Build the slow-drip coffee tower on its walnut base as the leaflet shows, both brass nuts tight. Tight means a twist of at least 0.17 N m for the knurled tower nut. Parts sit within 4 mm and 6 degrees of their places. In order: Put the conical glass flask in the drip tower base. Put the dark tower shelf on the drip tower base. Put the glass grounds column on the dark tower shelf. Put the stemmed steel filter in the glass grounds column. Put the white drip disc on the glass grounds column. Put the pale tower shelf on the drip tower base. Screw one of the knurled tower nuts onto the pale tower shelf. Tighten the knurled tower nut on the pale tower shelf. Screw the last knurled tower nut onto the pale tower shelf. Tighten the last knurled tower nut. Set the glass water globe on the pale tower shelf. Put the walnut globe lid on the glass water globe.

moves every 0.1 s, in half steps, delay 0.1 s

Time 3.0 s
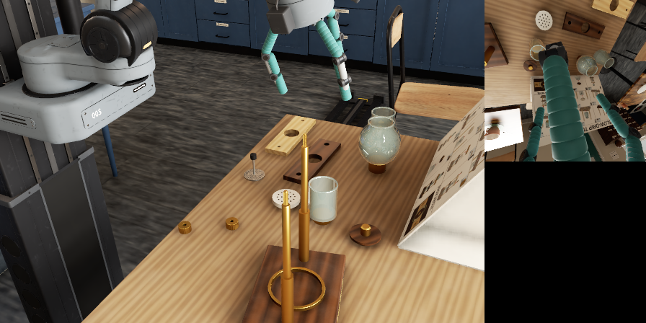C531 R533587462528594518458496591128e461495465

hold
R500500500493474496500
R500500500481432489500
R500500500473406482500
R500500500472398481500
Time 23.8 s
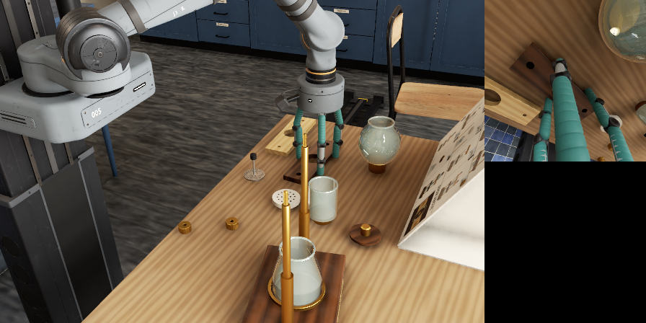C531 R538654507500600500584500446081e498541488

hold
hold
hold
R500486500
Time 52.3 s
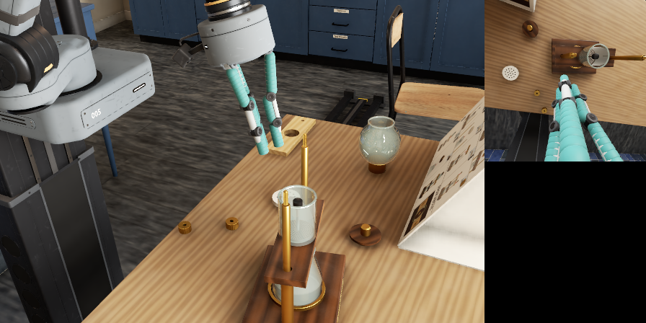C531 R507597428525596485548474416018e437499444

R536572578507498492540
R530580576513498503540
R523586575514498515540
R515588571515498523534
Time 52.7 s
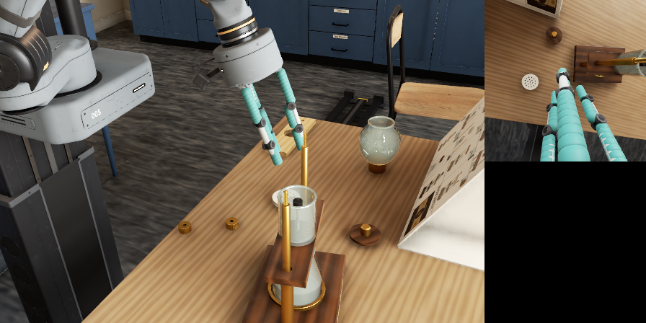C531 R514611445531594488547474416048e446505450

R507588569512498526500
R502588568510498525500
R499586562508498525500
R499580557506498524500
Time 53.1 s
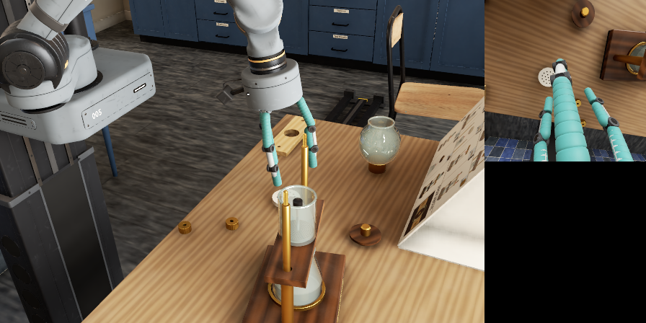C531 R517631461513599497551491415083e466515456

R499560538504500517500
R499540520502500507500
R498518506502500501500
hold
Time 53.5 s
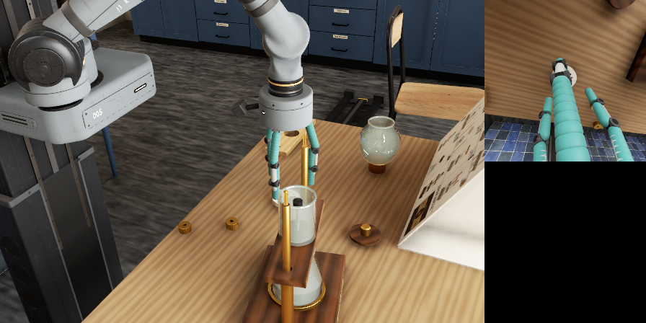C531 R517644470500600500552500415082e479526461

hold
hold
R502508501
R502518501
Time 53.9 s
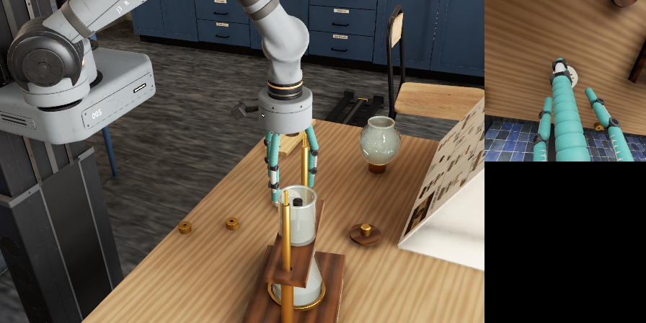C531 R516645470500600500552500415082e479526461

R503526500
R501530498e504526498
R500526500
R499516502
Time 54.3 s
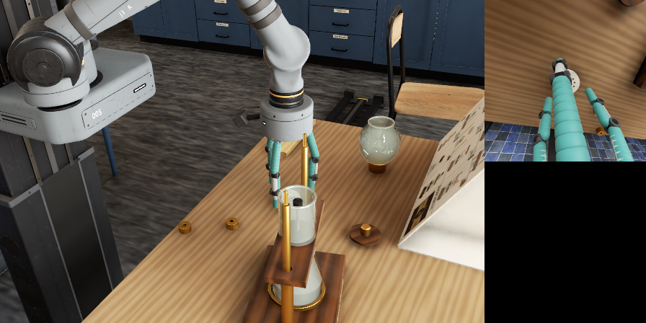C531 R517650470500600500552500415082e481530462

R500508500
hold
hold
R500500500500500500464
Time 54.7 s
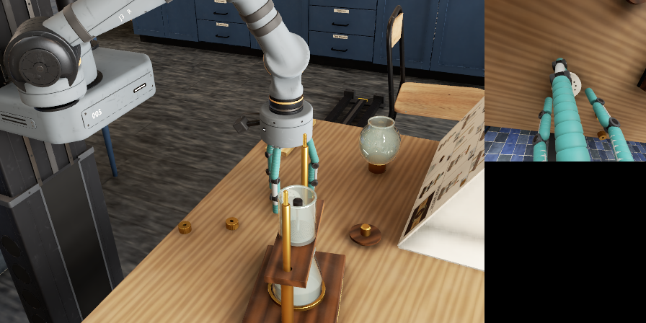C531 R517652470500600500552500415082e482532462

hold
hold
hold
hold
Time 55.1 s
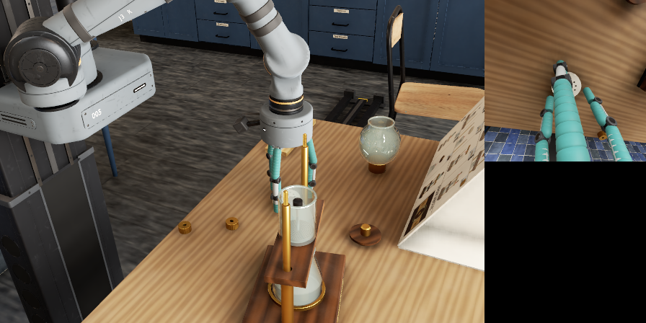C531 R517652470500600500552500415070e482532462

hold
hold
hold
hold
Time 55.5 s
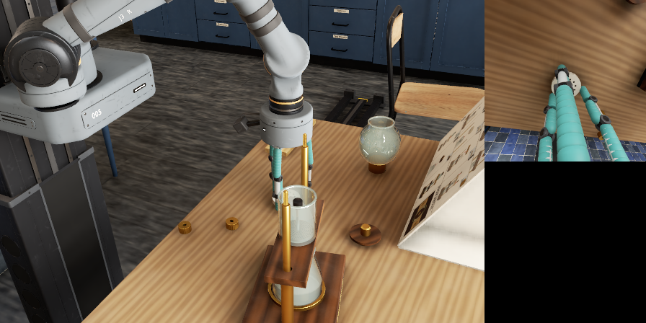C531 R517652470500600500552500415057e482532462

hold
hold
hold
R500486500
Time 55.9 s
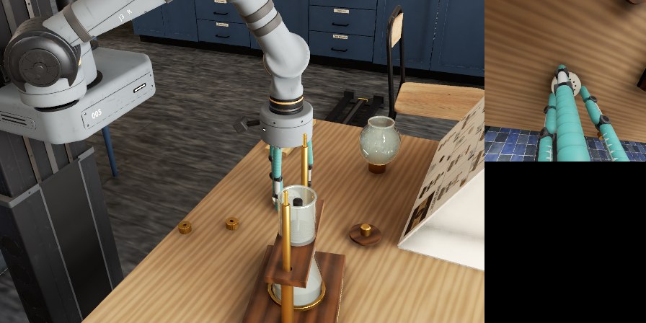C531 R517652470500600500552500415056e482532462

R498472496
R492458482
R484448463
R477438444
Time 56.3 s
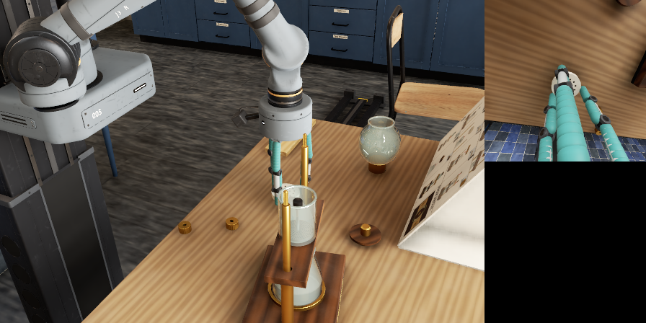C531 R516647468500600500552500415056e479528460

R472432431500502500500
R469432429
R467430427
R467430427
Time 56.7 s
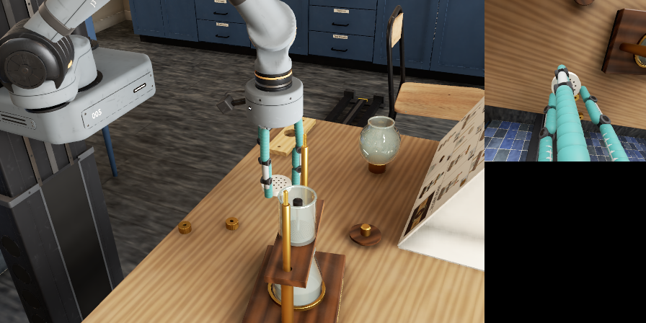C531 R510633454501600501552500414056e469517451

R467430427
R469430429500502503500
R472428428
R476428427499502502500
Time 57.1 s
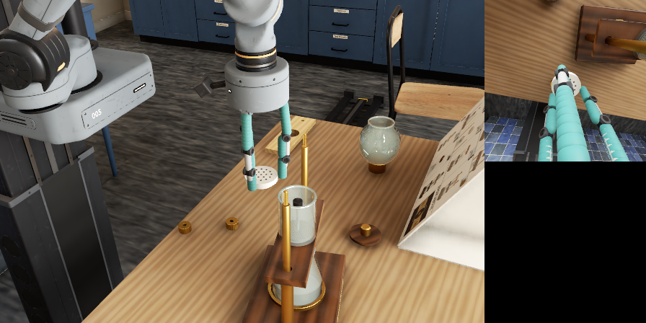C531 R503617439501600501551500414056e456508443

R483430425
R491432421
R506436419
R531448418499502502500
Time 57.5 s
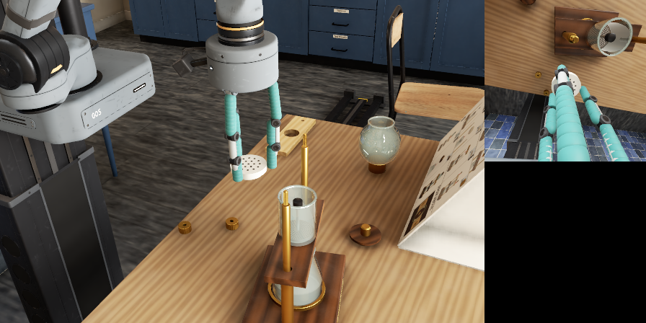C531 R499602423501600501551500414056e447503437

R554464422
R572486435
R575504449
R556514469
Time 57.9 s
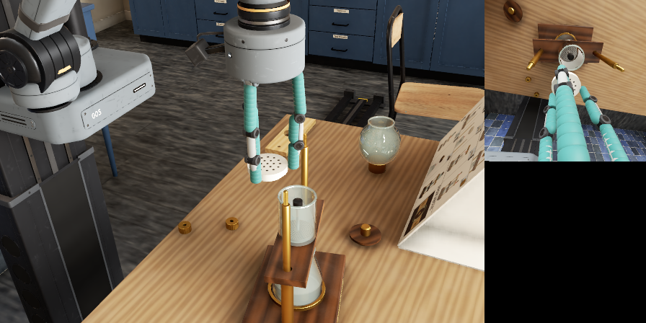C531 R508593406500600501550501413056e456507430

R531518485
R512512495
hold
hold
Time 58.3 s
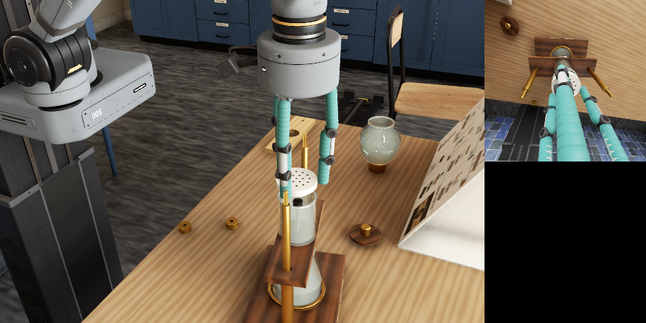C531 R516596402500600500550500413056e464512427

hold
R502510501
R502518501
R500520500e500512494
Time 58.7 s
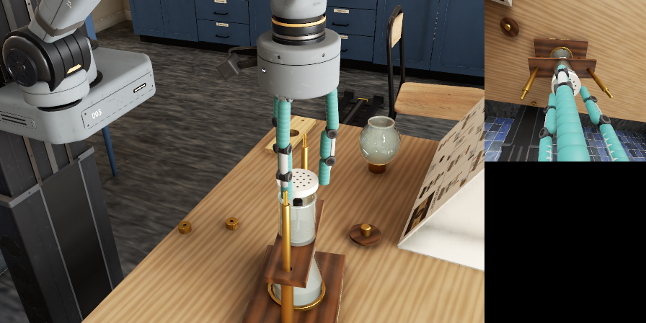C531 R517597402500600500550500413056e464512427

R500516500
R500512500
R499512502
hold
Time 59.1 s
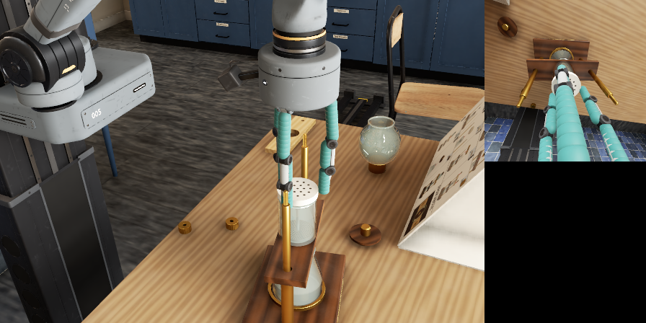C531 R517601402500600500550500413056e464514426

hold
R500504500502500501520
hold
hold
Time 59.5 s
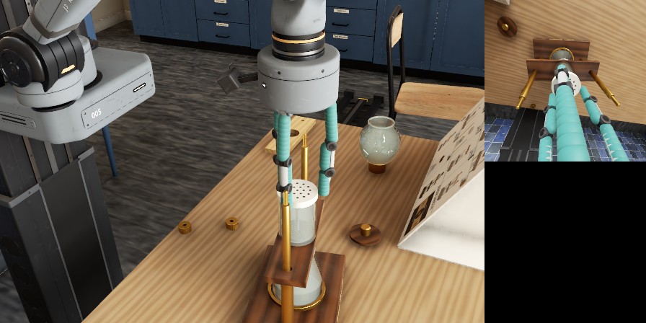C531 R516602402500600500550500413058e465514426

hold
hold
hold
hold
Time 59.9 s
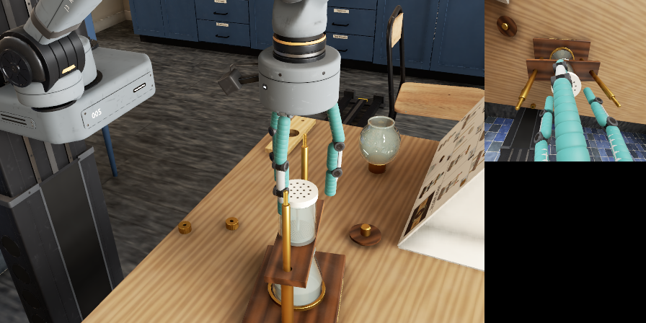C531 R517602402500600501550500413076e465515426

hold
R500486500
R500472503498500499500
R502462520497500495500
R502462541492500491500
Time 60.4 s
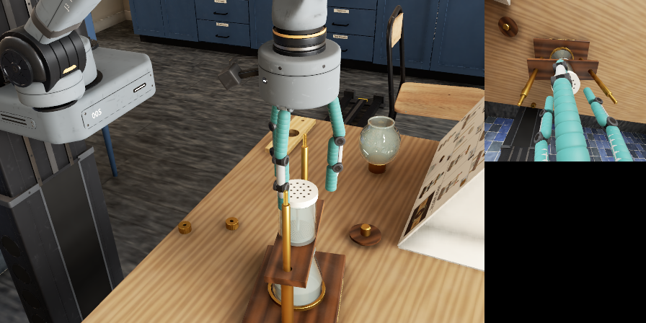C531 R517599402501600500550500413076e464513426

R501470569487498484500
R500482595485496477500
R501494606487492473500
R503504608488488474500
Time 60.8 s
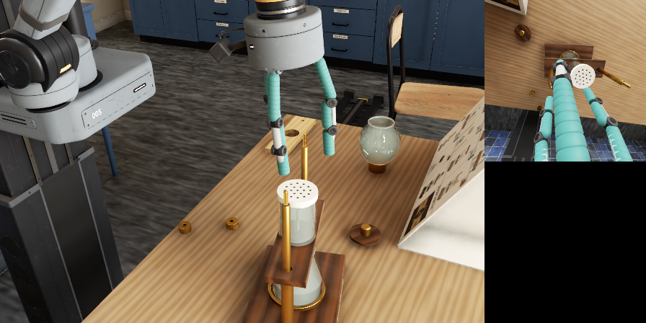C531 R517593416513599492550486415076e453504437

R505514607491486474500
R507520609495486475530
R505526607502484483500
R507532606507484492500
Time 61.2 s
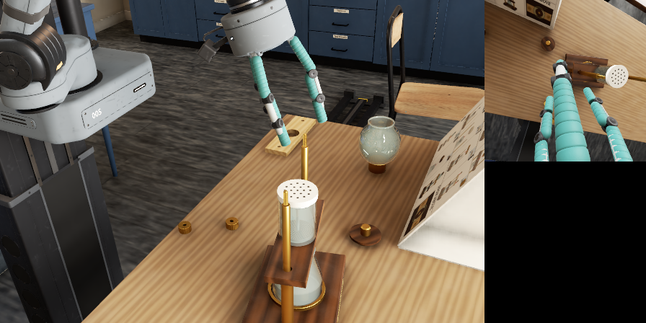C531 R518595440533593486554469421076e441499448

R509540603508484497500
R509546603508484499500e527522533
R508550602510486501500
R509548600508486499500
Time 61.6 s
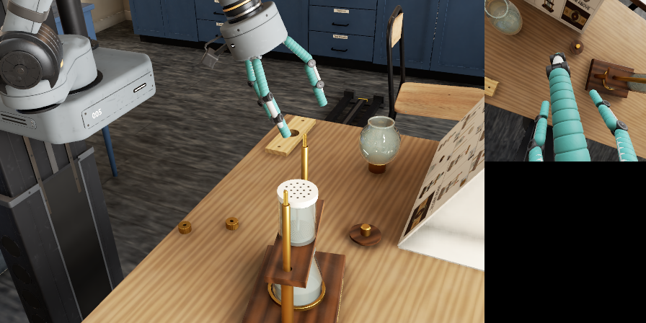C531 R520604462538592494561470427106e444501455

R513550598508484499500
R515552600508484499500
R515552600508486499500
R513550598507484501500
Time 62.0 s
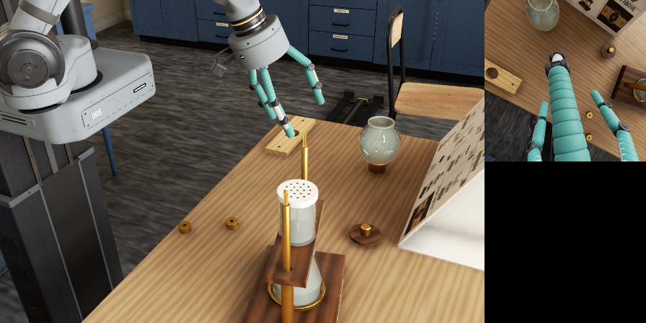C531 R522614484539592503569473432106e453507464

R513550598506484505500
R516552595504486511500
R516554595499486520500
R513554595493486526500e579548573
